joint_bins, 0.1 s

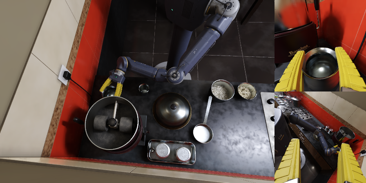R joints 12 115 30 127 -29 60 -61, 320 -211 649, 24 84 -49, 97 -18 17, 110. L joints 62 2 -85 77 19 -106 -54, 780 -40 165, 94 24 -23, 25 -97 0, 86. Camera 892 401 1157, -24 -29 -93, -66 75 -7

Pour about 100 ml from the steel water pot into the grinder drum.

128 128 128 128 128 128 128 255 132 129 132 135 133 124 121 178
